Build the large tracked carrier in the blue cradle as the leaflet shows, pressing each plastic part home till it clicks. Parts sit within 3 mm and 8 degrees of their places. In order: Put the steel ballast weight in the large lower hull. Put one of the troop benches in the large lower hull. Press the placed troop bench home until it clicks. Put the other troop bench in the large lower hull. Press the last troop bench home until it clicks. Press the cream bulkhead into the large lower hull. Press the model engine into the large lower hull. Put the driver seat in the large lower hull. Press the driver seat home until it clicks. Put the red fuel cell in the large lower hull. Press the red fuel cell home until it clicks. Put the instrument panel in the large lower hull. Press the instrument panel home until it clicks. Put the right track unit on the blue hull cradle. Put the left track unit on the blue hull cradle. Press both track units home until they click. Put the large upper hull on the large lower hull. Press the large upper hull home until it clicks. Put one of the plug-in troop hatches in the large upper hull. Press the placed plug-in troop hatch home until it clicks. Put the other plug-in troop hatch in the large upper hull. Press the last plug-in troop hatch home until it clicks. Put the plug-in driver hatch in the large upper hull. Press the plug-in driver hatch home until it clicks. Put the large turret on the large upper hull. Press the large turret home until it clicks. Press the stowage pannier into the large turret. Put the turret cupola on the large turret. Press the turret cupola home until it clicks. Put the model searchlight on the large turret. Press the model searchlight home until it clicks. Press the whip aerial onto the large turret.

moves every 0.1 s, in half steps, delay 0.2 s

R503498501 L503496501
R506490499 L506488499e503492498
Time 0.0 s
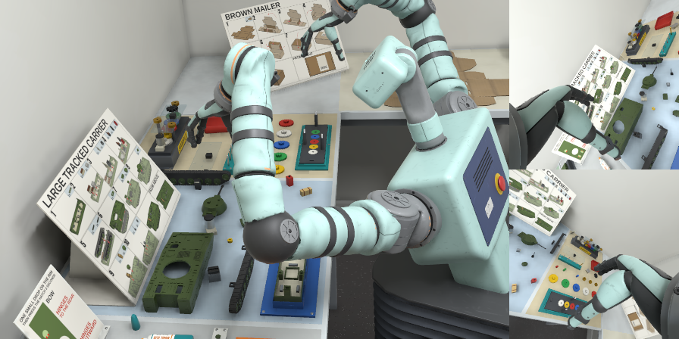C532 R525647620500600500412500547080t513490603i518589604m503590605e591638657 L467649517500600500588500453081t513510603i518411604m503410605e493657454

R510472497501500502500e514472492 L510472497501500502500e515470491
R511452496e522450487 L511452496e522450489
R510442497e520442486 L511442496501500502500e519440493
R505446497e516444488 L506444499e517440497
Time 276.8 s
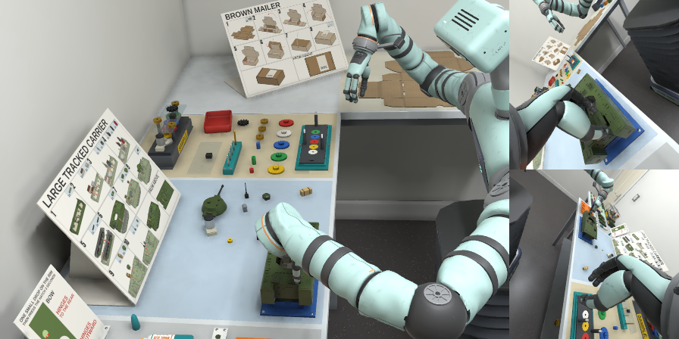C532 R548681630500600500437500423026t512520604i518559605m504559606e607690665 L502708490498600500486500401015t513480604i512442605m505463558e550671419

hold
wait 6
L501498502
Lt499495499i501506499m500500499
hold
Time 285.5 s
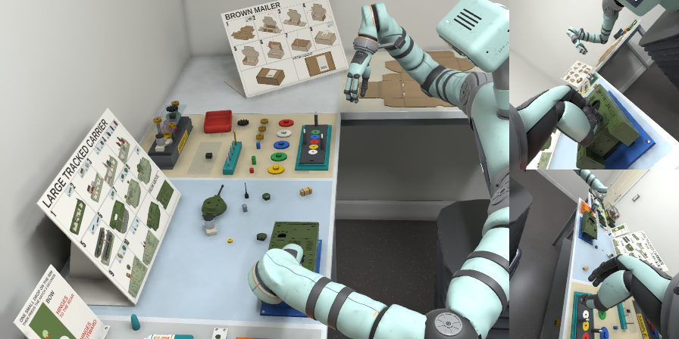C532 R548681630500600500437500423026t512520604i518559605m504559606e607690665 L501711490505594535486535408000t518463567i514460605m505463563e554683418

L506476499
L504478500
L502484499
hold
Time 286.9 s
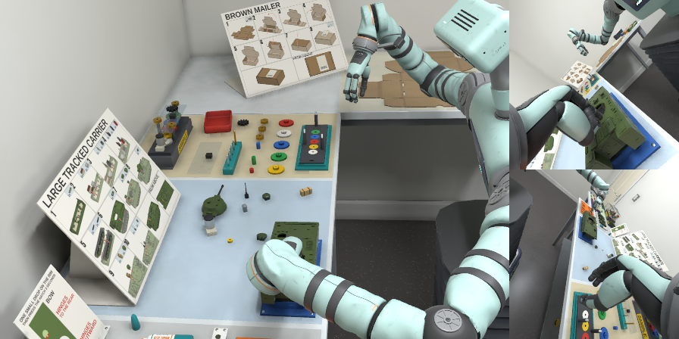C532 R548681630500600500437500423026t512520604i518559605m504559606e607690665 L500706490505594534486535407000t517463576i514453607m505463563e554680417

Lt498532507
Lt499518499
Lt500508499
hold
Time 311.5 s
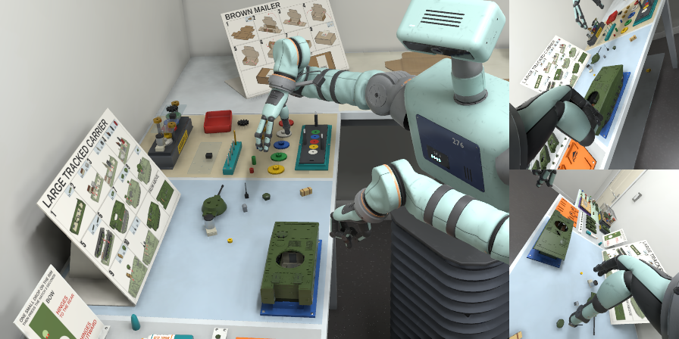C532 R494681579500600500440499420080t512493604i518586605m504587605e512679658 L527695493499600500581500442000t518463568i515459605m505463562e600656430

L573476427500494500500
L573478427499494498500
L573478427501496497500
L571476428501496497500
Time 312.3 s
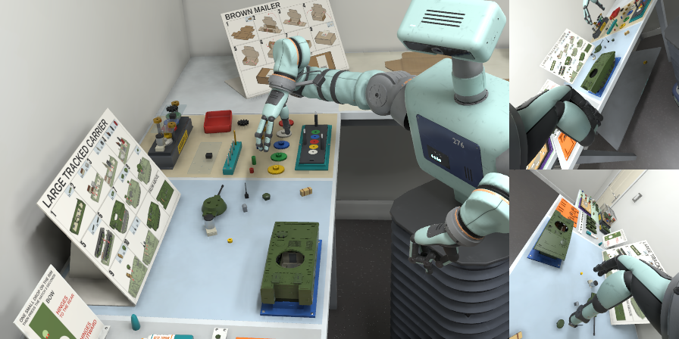C532 R494681579500600500440499420080t512493604i518586605m504587605e512679658 L560686459500600500586500450000t518463568i515459605m505463562e649643435

Re496502493 L552482446499496498500
L542486457499496498500
R500498500 L532490467
L523492480
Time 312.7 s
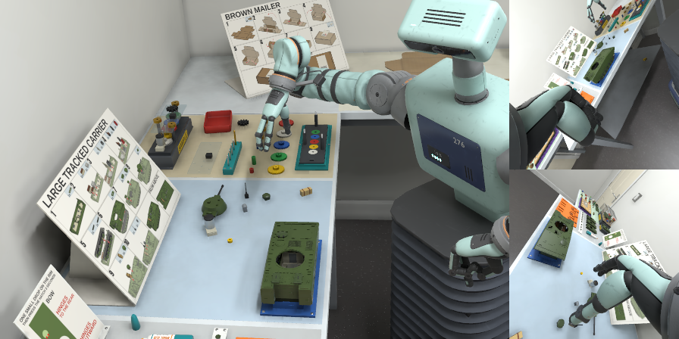C532 R494681579500600500440499420080t512493604i518586605m504587605e512679658 L572682446500600500588500453000t518463568i515459605m505463562e663637445

L514494489500498500500
L509494495
L505496497
hold
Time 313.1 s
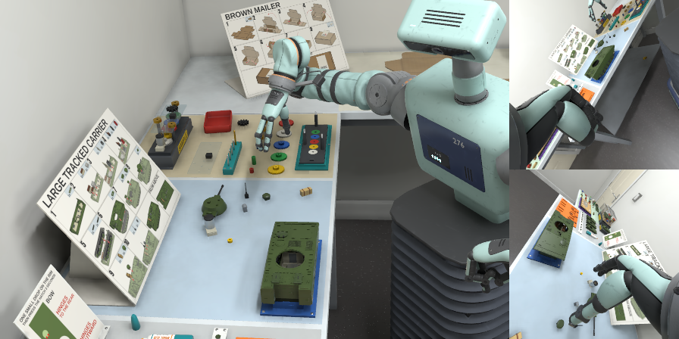C532 R494681579500600500440499420080t512493604i518586605m504587605e512680658 L576681442500600500589500454000t518463568i515459605m505463562e666636448

hold
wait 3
L500498504
hold
hold
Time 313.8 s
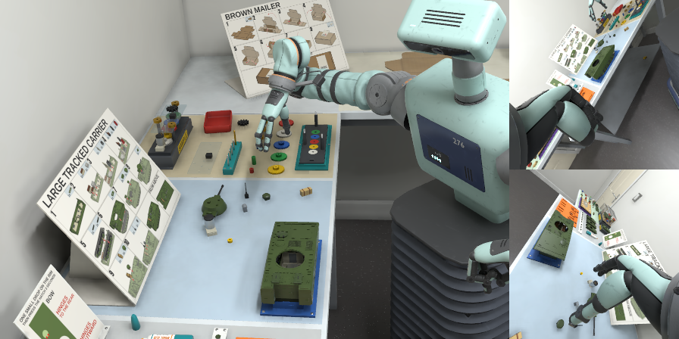C532 R494681579500600500440499420080t512493604i518586605m504587605e512680658 L577681442500600500589500454000t518463568i515459605m505463562e666636448

hold
B500496500
B502485500
B504471500
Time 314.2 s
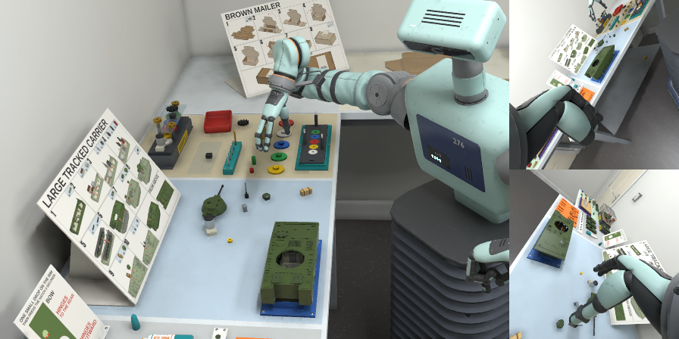C532 R494681579500600500440499420080t512493604i518586605m504587605e512680658 L577681442500600500589500454000t518463568i515459605m505463562e666636448

B505458500
R492502514499500498500 B506449500
B507445500
B507447500
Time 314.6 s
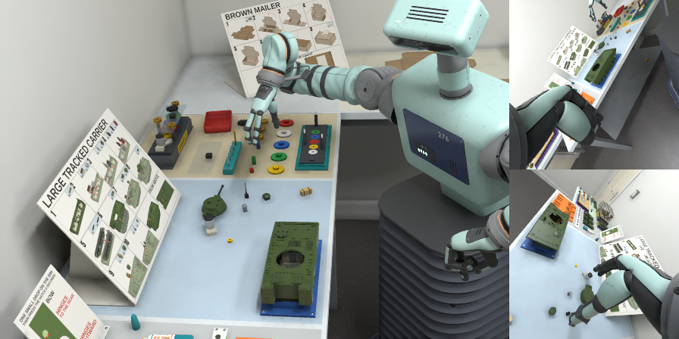C532 R485681590500600500440500420080t512493604i518586605m504587605e505680667 L568681453500600500589500454000t518463568i515459605m505463562e659636457

R505496497 B506455499
B504466499
B502480500
hold
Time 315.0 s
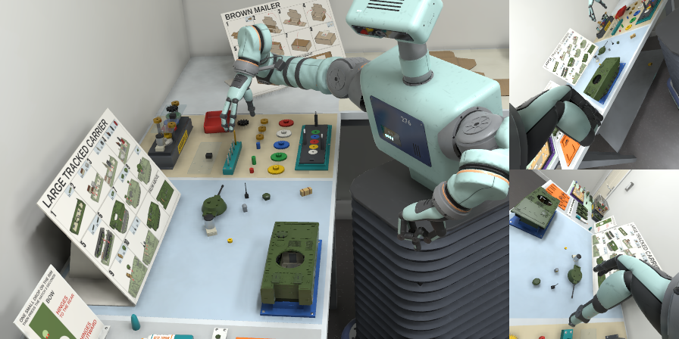C532 R471682609500600499440500420080t512493604i518586605m504587605e491679685 L553681472500600499589500454000t518463568i515459605m505463562e645636476

hold
hold
hold
hold
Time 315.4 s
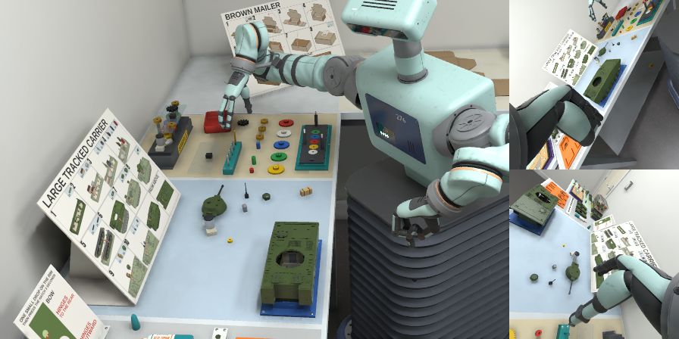C532 R470681610500600500440500420080t512493604i518586605m504587605e488679689 L553681474500600500589500454000t518463568i515459605m505463562e643636480

hold
hold
hold
R497506490500506500500
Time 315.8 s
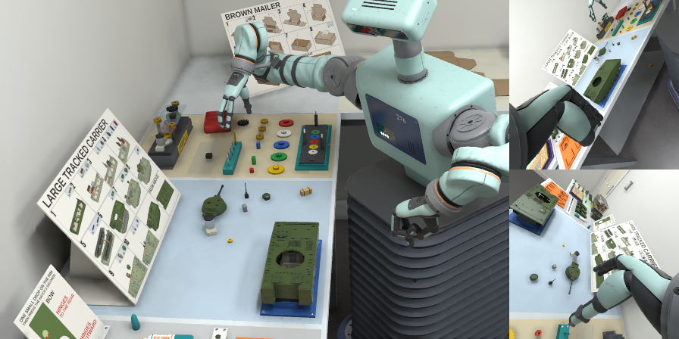C532 R469681610500600500440500420080t512493604i518586605m504587605e488679689 L552681474500600500589500454000t518463568i515459605m505463562e642636480

R488518479500514500500
R481528467500522500500
R473538455500528500500e471496471
R466548446498534501500e463506452
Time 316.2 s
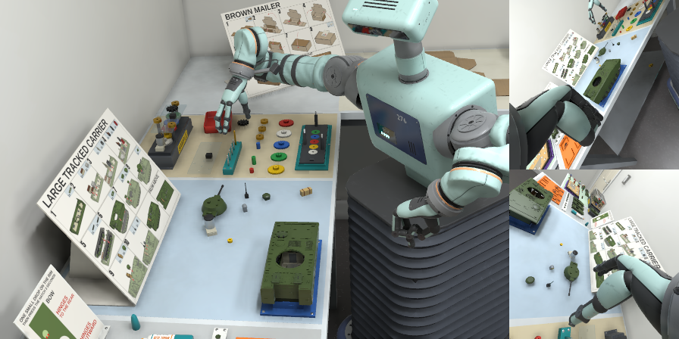C532 R468684607500600500434500425080t512493604i518586605m504587605e487679688 L553681474500600500589500454000t518463568i515459605m505463562e642636480

R462554439499538503500e456514438
R461558435499540503500e453524425
R464558435498538501500e459534420
R466558443498536501500e469540425
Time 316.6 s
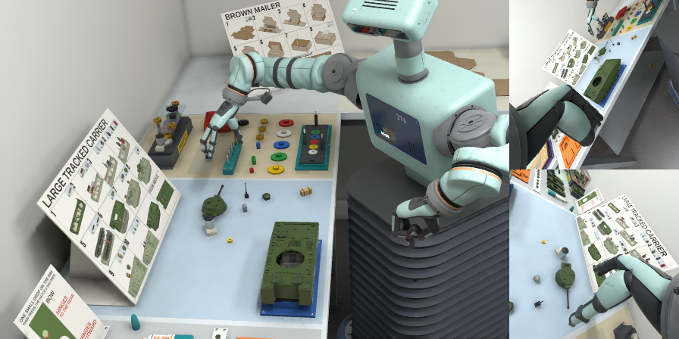C532 R460696595500600501417501445080t512493604i518586605m504587605e479678679 L553681473500600500589500454000t518463568i515459605m505463562e642636480

R471558452499530503500
R482556469499520503500
R494550485498510501500
R498538497
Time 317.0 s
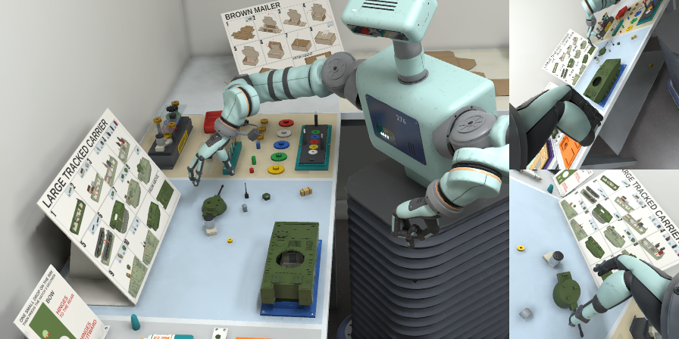C532 R452709583500600501406500466080t512493604i518586605m504587605e472686663 L553681473500600500589500454000t518463568i515459605m505463562e643636480

R500526500
R501514502
R503506501
hold
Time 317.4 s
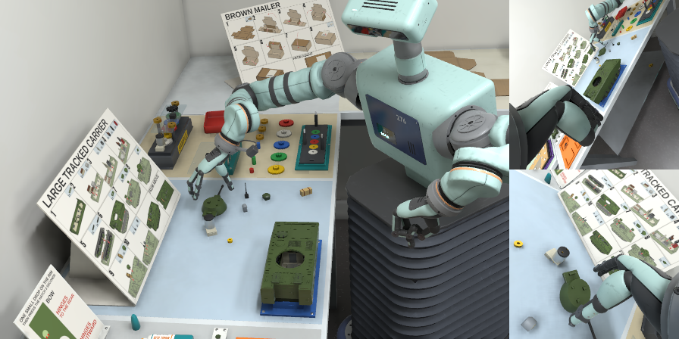C532 R451717582500600500405500469080t512493604i518586605m504587605e473692661 L553681473500600500589500454000t518463568i515459605m505463562e643636480

R501498502
R501498502
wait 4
R500510500
R498524501
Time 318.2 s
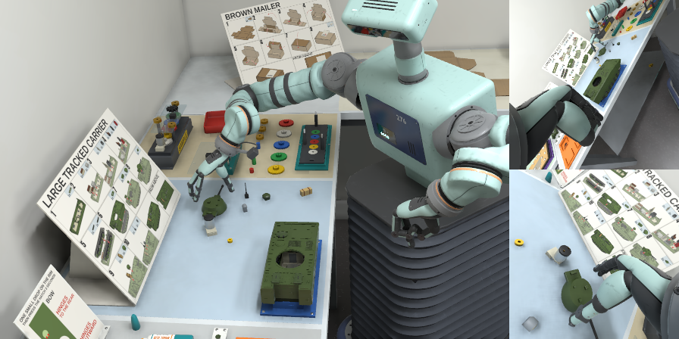C532 R452718581500600500405500469080t512493604i518586605m504587605e474693662 L553681473500600500589500454000t518463568i515459605m505463562e643636480

R498528501
R501526502
R501522502
R501518502
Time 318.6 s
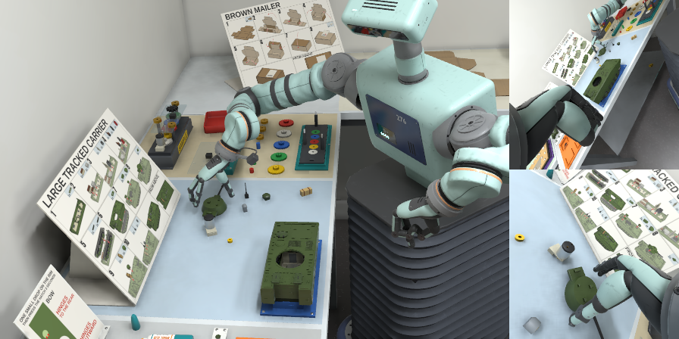C532 R451723581500600500405500469080t512493604i518586605m504587605e475696662 L553681473500600500589500454000t518463568i515459605m505463562e643636480

R501512502
R501508502
R501502502
hold
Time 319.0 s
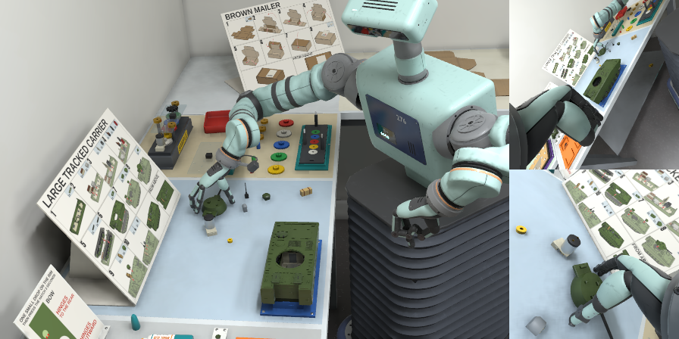C532 R451727581500600500405500469080t512493604i518586605m504587605e476698662 L553681473500600500589500454000t518463568i515459605m505463562e643636480

Rt500504500i500498500m500497500
Rt500506500i500496500m500494500
Rt500506500i500496500
Rt500505500i500496500m500495500
Rt500505500i500495500m500495500
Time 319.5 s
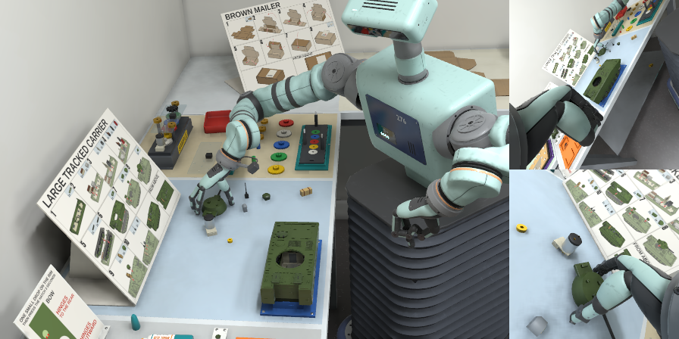C532 R451728581500600500405500469075t512496604i518584606m504584605e476699662 L553681473500600500589500454000t518463568i515459605m505463562e643636480

Rt500506500m500495500
Rt500506500i500496500m500495500
Rt500501500i500496500m500499500
Rt500503500i500499500
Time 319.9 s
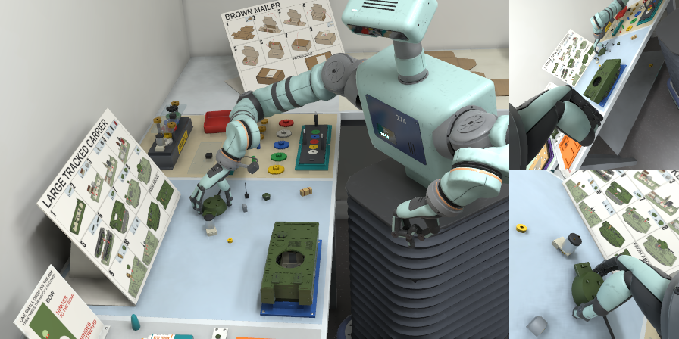C532 R451728581500600500405500469062t513503604i518578605m504577605e476699662 L553681473500600500589500454000t518463568i515459605m505463562e643636480

Rt500508500i500497500m500498500
Rt501513500i500495500m500496500
Rt501513500i500493500
Rt501513500i500492501m500494500
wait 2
R501482502
R501466502
R503446501
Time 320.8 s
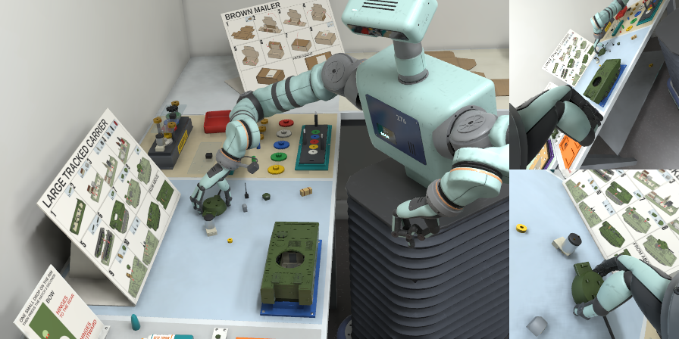C532 R451728581500600500405500469060t513504604i518577606m504577605e476699662 L553681473500600500589500454000t518463568i515459605m505463562e643636480

R505428497
R513418483
R524420462
R537444441500498500500e472466426
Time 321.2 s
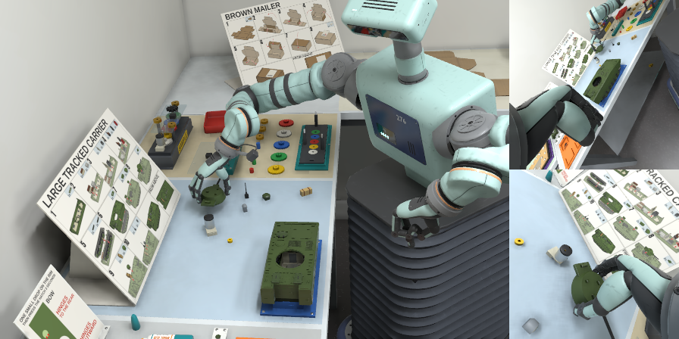C532 R451719581500600500405500469060t513504604i518576606m504577605e473692661 L553681473500600500589500454000t518463568i515459605m505463562e643636480

R549470426e478480413
R553486420500496500500e483484405
R554492419e491488406
R554496419e498488403
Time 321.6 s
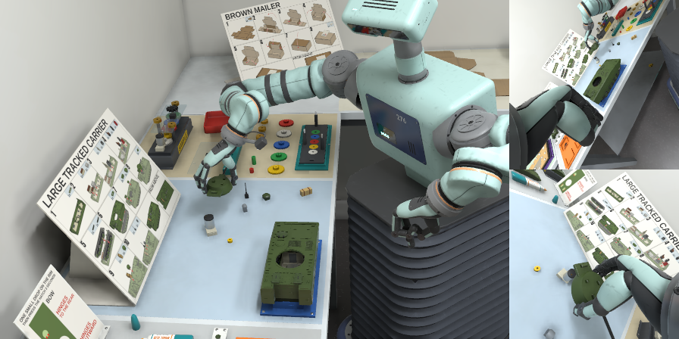C532 R459705569500600500405500468060t513504604i518576606m504577605e467684646 L553681473500600500589500454000t518463568i515459605m505463562e643636480

R554496419499498498500e504488405
R554498419499496498500e511492405
R553496417498496501500e519492407
R554496419498496501500e522480412
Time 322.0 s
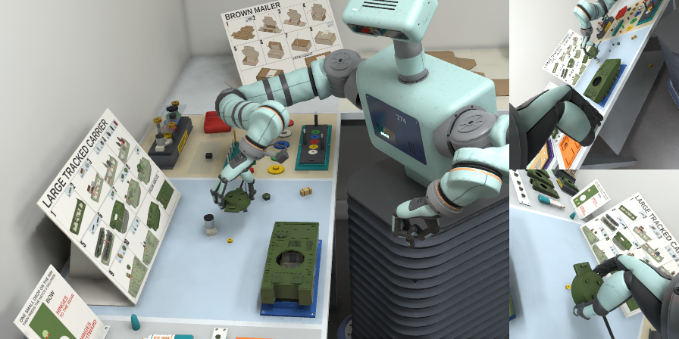C532 R469705552500600501406500467060t513504604i518576606m504577605e466680625 L553681473500600500589500454000t518463568i515459605m505463562e643636480

R555496421e527474416
R554496419497496499500
R553496420
R551498425
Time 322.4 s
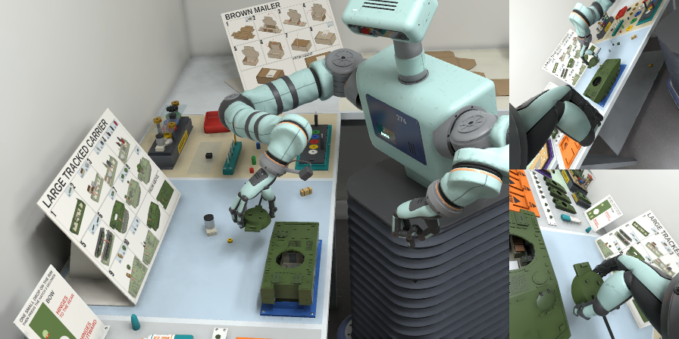C532 R481705534500600501406500465060t513504604i518576606m504577605e471674605 L553681473500600500589500454000t518463568i515459605m505463562e643636480

R545498431497498499500
R538500443497496499500
R532502456
R520508472e524500474
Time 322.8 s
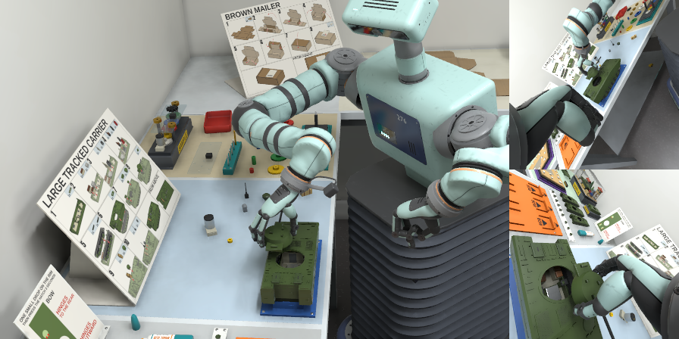C532 R493705514500600501407500463060t513504604i518576606m504577605e481672588 L553681473500600500589500454000t518463568i515459605m505463562e643636480

R511512487e511498487
R503508498t499513500
R501504502
hold
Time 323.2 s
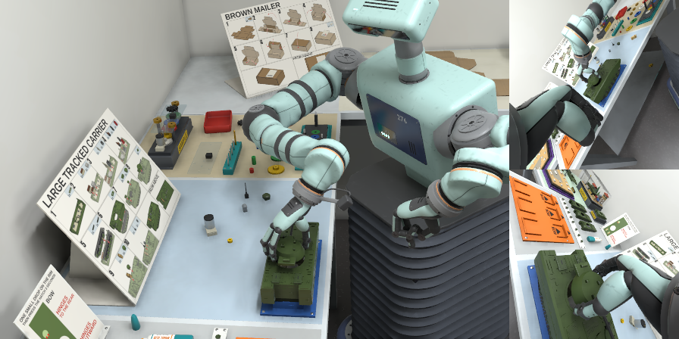C532 R498707506500600500408500462060t513504604i518576606m504577605e486672582 L553681473500600500589500454000t518463568i515459605m505463562e643636480

hold
hold
hold
hold
Rt502513500i499493500
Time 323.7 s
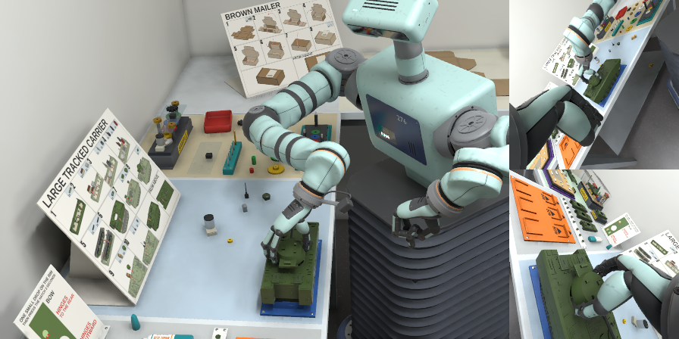C532 R498708506500600500408500462060t512504605i518576606m504577605e486673582 L553681473500600500589500454000t518463568i515459605m505463562e643636480

hold
hold
hold
hold
R499496505
